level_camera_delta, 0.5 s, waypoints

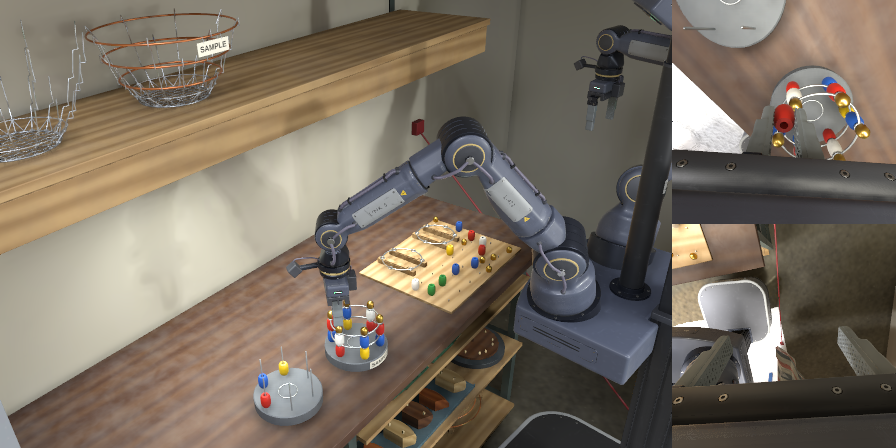R 722 615 1657, 0 100 0, 73 0 69, 110. L -34 841 1091, 1 100 0, -12 0 99, 19. Base. Camera 993, -2 48 87, 100 4 0

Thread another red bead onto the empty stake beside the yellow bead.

R499500500500500500500 L432509444500500501491 B500500500
